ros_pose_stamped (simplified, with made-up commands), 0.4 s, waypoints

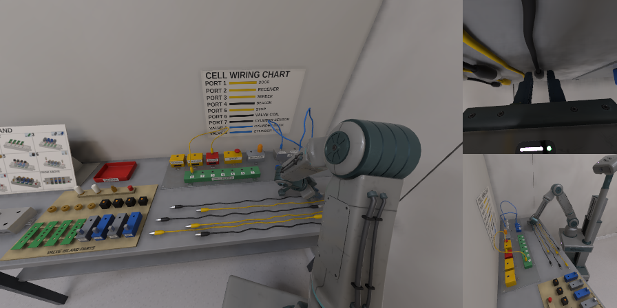R 534 -92 18, 28 -76 -59, 94 34 1, 22. Base. Head 14 37. Camera 7 172 579, 77 20 -61, 25 -97 0
pose: {position: {x: 0.5342, y: -0.0917, z: 0.0176}, orientation: {x: 0.511, y: 0.729, z: -0.258, w: 0.375}}
gripper: {position: 0.0218}
base: {forward: 0.0000, left: 0.0000, turn_left: 0.000}
head: {pan: 0.251, tilt: 0.652}

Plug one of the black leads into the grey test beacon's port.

pose: {position: {x: 0.5346, y: -0.0920, z: 0.0142}, orientation: {x: 0.511, y: 0.729, z: -0.258, w: 0.375}}
base: {forward: -0.0001, left: 0.0000, turn_left: 0.000}
head: {pan: 0.250, tilt: 0.653}
